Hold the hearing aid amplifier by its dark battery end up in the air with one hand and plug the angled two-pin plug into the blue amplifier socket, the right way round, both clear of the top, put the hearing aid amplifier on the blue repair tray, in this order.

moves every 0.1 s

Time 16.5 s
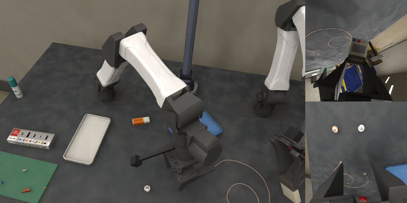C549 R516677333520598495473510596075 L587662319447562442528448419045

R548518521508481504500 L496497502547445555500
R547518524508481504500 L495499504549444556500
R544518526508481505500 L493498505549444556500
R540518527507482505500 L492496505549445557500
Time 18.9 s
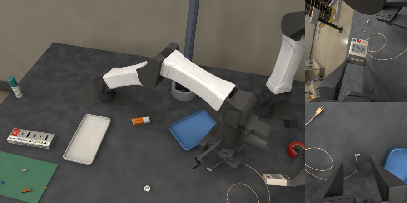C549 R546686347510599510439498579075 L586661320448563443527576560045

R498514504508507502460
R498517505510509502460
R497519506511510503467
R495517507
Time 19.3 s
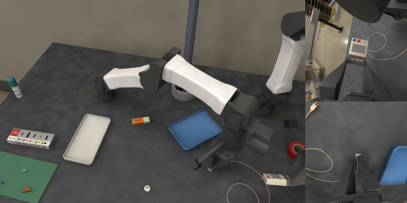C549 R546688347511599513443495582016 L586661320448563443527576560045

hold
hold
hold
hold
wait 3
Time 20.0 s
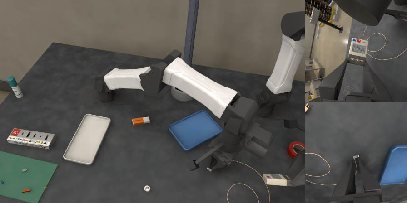C549 R545689348510598516445492583016 L586661320448563443527576560045

R500504502503503500500
R500502502502503499500
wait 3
R497502497500499501500
R495502493498496502500
R495502492497496502500
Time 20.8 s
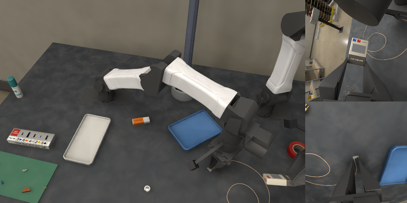C549 R545689348509598516445492583016 L586661320448563443527576560045

hold
hold
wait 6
R495505494498498503500
R494509494499497504500
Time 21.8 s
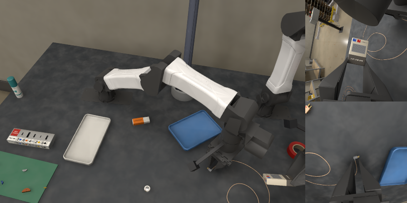C549 R545689347509599515443493582016 L586661320448563443527576560045

R494510494
R494511494
R494512495
R494513496
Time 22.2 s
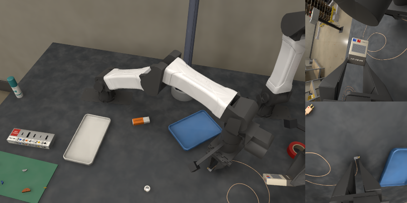C549 R545690347508599514442493581016 L586661320448563443527576560045

R494515496500499504500
R493518497501499505500
R493518497
hold
hold
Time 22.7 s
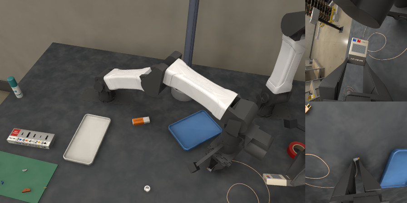C549 R545691347507599515442492581016 L586661320448563443527576560045

hold
hold
hold
hold
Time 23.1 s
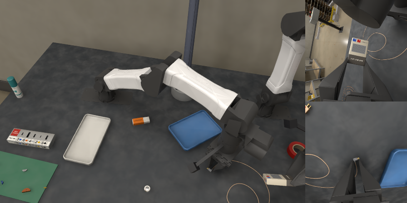C549 R545691347507599515442492581016 L586661320448563443527576560045

hold
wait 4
R494513496500499504492
hold
hold
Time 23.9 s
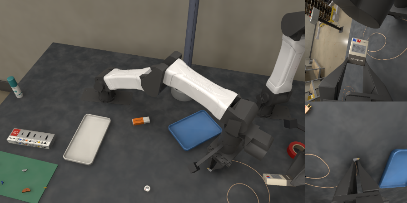C549 R545691347507599515442492581010 L586661320448563443527576560045

hold
R494513496500499504495
hold
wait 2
R496505495499499502510
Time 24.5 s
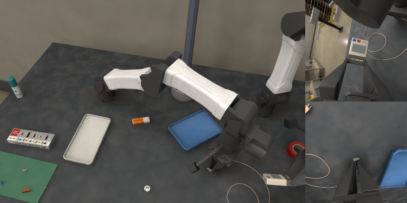C549 R545691347507599515442492581010 L586661320448563443527576560045

R497498495498499500506
R501497496499499498500
R504497499501499497500
R504497500
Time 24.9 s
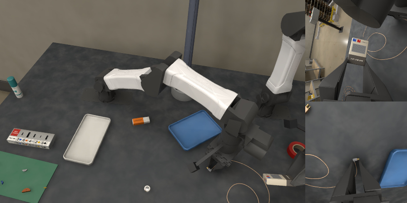C549 R544691348507599515442492581016 L586661320448563443527576560045

R504499500
R502506500502499498500
R501513501503499500500
R500514502
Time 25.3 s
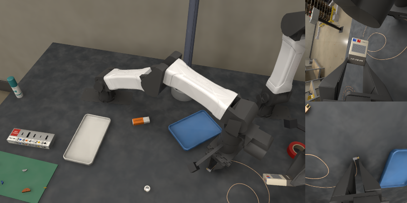C549 R544691347507599515442492581016 L586661320448563443527576560045

R500514502
hold
hold
R499506498501499500500
R498500495499499500500
R497499494498499500500
R497499493497499501500
R497499493
R497500494
R496507495499499502500
R495513496500499503500
R494515496
hold
hold
R495505495498499502500
R496498493497499501500
R497496493
R497498493
R495505494498499502500
R494513495499499504500
R494514496
R493515496
hold
R493514496
R494512495
R496499494497499501500
R498486492495499498500
R498483491
R498485492
R497497493497499500500
R495508495499499503500
R494513496
R494515496500499504500
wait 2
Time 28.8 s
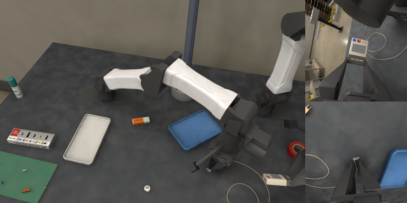C549 R544691347507599515442492581016 L586661320448564443527576560045

R494514496500499504493
hold
R494514496
hold
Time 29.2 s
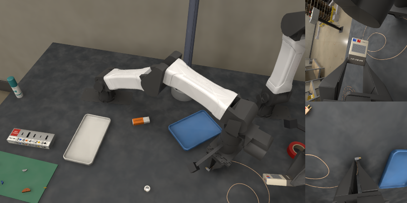C549 R544691347506599515442492581008 L586661320448564443527576560045

R494513496500499503493
hold
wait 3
R497503495498502502500 L499500499500500502500
R501490492496505501500 L500500500500500500500
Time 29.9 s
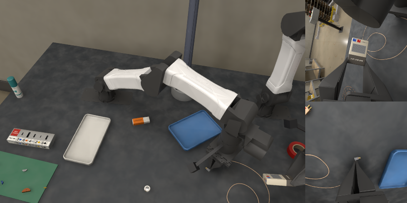C549 R544691347507599514442492581001 L586661320448564443527576560045

R504472487492511498500
R505457482488517495500
R496459486489523498500
R485469492491527502500
